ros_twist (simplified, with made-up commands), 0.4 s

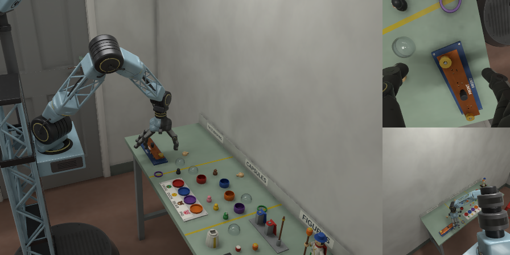R 573 -30 98, -2 1 -100, -92 40 2, 132, tips 0 -80 177, 30 124 157, 0 75 178, -30 124 157. Base. Camera 14 -1658 1138, 36 80 -47, 92 -40 2

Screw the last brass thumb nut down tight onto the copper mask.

twist: {linear: {x: -0.003, y: 0.001, z: -0.026}, angular: {x: 0.00, y: -0.01, z: 0.31}}
gripper: {position: 0.107}
thumb: {thumb_x: 0.000, thumb_y: 0.015, thumb_z: -0.002}
index: {index_x: 0.000, index_y: 0.000, index_z: 0.000}
middle: {middle_x: 0.000, middle_y: -0.035, middle_z: 0.000}
ring: {ring_x: 0.000, ring_y: 0.000, ring_z: 0.000}
cmd_vel: {linear: {x: 0.000, y: 0.000}, angular: {z: 0.000}}
